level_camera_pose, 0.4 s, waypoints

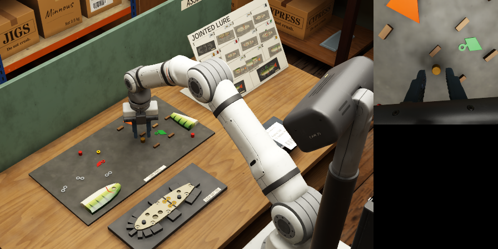R -147 1267 1405, 1 100 0, 99 -1 11, 32. Base. Camera 1312, 0 66 75, 100 0 0
R463817601501600500599499511032 B500500500

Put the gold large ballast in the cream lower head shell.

R463821601
